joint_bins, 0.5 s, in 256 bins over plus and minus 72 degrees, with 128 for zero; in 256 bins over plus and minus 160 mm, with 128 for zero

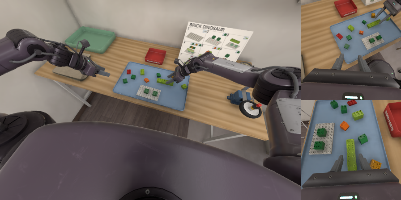R joints 84 17 -115 58 -32 33 -122, 612 3 51, 2 61 -79, 100 -3 0, 48. L joints 70 102 -72 122 -51 9 -100, 447 362 209, 47 -32 -82, -56 -83 0, 44. Torso joints 723. Camera 117 17 634, 45 11 -89, 24 -97 0

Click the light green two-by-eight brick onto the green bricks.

124 125 127 122 131 129 126 19 128 128 128 128 128 128 128 103 128
